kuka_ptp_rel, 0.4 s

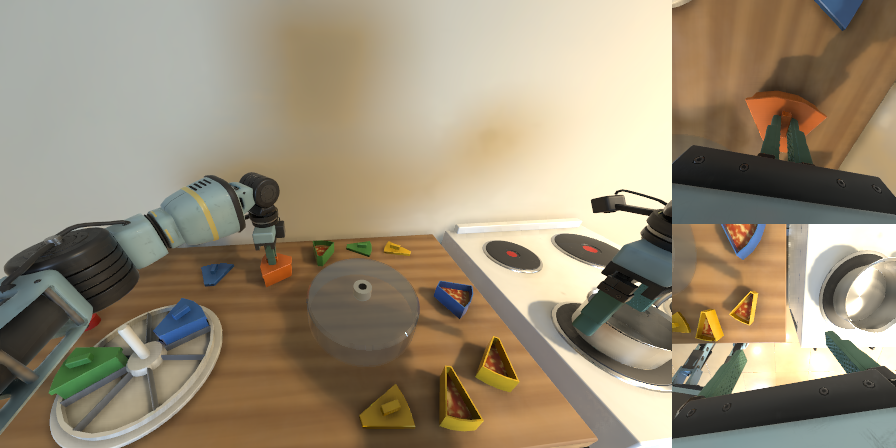R joints 149 62 -114 108 -72 94 16, 449 -351 198, 1 -1 -100, 45 -89 1, 110. L joints 108 30 -83 61 84 -93 137, 634 266 62, 0 0 -100, 96 28 1, 11. Torso joints 442. Base. Camera 182 14 477, 84 13 -53, 15 -99 0

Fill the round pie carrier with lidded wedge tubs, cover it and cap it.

R: PTP_REL {A1 -0.14, A2 -0.30, A3 -0.01, A4 -0.37, A5 0.03, A6 -0.06, A7 -0.11}
L: PTP_REL {A1 -1.53, A2 -0.41, A3 -0.06, A4 -0.92, A5 -0.76, A6 1.41, A7 -0.53}
L: GRIP(0.0)
